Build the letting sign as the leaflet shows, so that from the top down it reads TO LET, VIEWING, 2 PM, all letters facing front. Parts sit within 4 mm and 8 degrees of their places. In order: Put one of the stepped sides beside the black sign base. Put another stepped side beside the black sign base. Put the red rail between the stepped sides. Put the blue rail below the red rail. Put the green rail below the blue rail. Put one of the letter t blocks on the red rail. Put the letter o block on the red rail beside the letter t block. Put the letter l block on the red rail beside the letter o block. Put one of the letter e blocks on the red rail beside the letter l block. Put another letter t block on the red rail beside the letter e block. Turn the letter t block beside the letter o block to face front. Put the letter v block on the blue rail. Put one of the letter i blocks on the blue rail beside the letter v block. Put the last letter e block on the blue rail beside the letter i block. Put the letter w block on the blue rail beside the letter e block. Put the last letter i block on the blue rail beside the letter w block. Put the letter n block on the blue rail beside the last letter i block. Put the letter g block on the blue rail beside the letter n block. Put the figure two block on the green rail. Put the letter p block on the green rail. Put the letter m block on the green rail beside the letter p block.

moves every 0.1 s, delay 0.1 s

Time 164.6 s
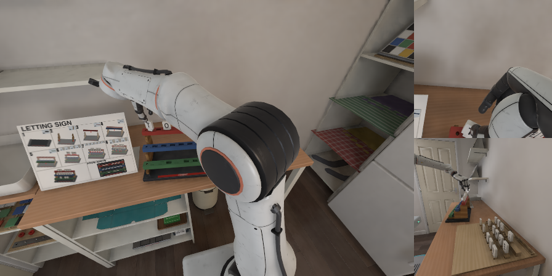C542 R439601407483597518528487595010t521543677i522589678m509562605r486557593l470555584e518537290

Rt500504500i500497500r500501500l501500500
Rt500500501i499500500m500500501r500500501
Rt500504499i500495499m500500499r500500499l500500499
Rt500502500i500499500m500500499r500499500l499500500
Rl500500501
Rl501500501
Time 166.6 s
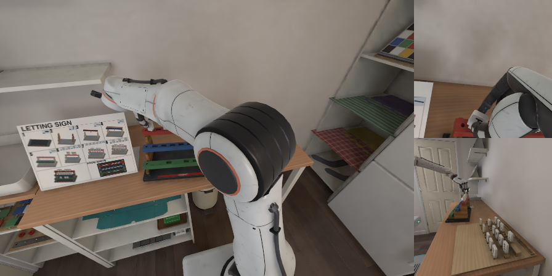C542 R438610406484597519528486595005t522547677i522586678m509562605r486557594l470555585e517538290

Rt500506500
Rt500506500i500495500
Rt500503499i500497499
Rt500506498i501494498m500500497r500500497l500500497
Rt500506497i501493497m500499495r500500496l501500496
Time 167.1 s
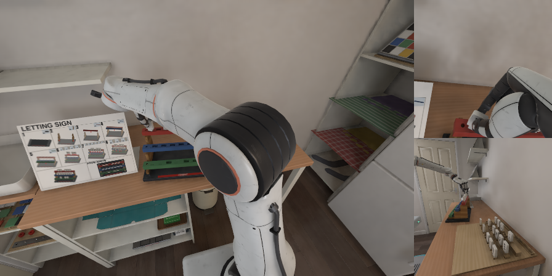C542 R438610406483597519528486595000t522552678i522582679m509562605r486557594l470555585e517537290

Rt501508498i501492498m500500495r500500496
Rt501508498i501493498m500500495r500500496l501501496
Rm500500495r500500496
Rm500500496r500500496l500501497
R502498499m500500496r499501496l500501497
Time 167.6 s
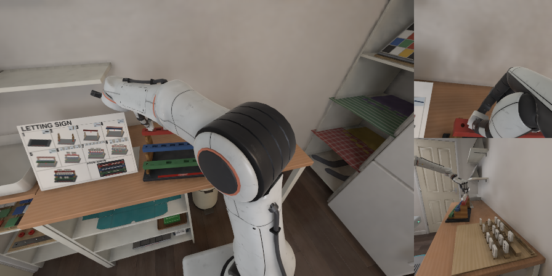C542 R438610406484597519528486595000t521552677i523581678m509562598r486557588l470556579e517538290

R502491499500499500500m500500496r499501496l500501497
R502483500500498500500
R507482501500494500500m500501497r500502498l500501498
R512488501499489500500
R517493503499485501500
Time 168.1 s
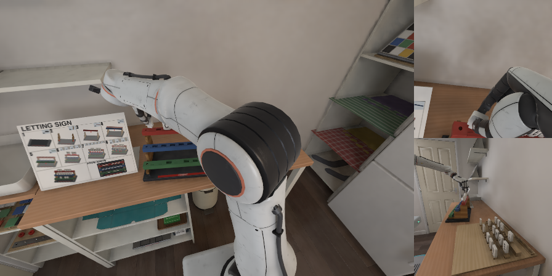C542 R439604406483597517522487597000t521552677i523581678m509563592r486559583l469558575e521536288

R519497504499484501500r499501499
R518501503500485501500
R516505503500486501500
R511509502500490501500
R505511501500493501500
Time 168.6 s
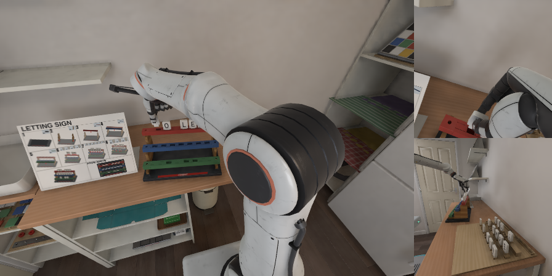C542 R446605408479597511496488599000t521552677i523581678m509563591r485560582l469559574e526535285

R502508499
hold
hold
hold
hold
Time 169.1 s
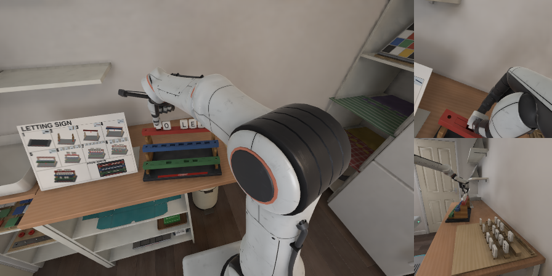C542 R447608408478597510490488599000t521552677i523581678m509563591r485560582l469559574e527535285

R500501500498502500500
R499503501497504500500
R499504500498503500500
R500504499
R501504499
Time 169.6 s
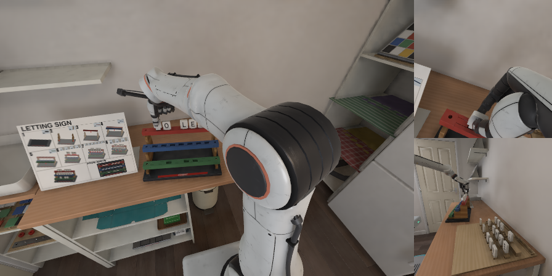C542 R447610408478597507494491599000t521552677i523581678m509563591r485560582l469559574e526535287

R501505500
R501505499
R501505499
hold
hold
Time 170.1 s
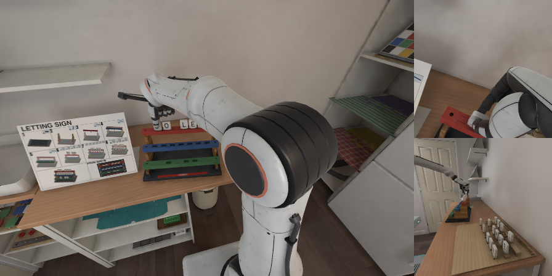C542 R446613408478597507494491599000t521552677i523581678m509563591r485560582l469559574e525535287

hold
Rt501506499i500495499
R502498499t500502500i500498500
Rt500499500i500501500
Rt500499500
Rt500498499i500502499
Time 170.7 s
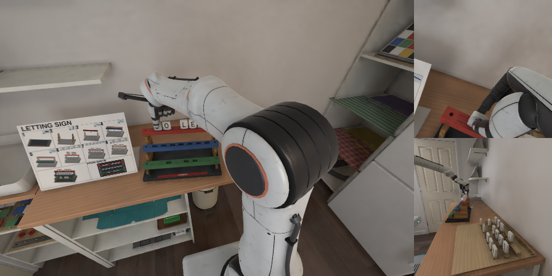C542 R447612408478597508494491599001t521550677i523582679m509563591r485560582l469559574e526535287

R501497499t500498500i500503500
R501488499t500496500i499505500
R503478500i499503500m500500503r500499502l500499502
R513473506500500499500m500499507r501497504l501497504
R526475515500499498500t501500499m500499506r501496505l501497505
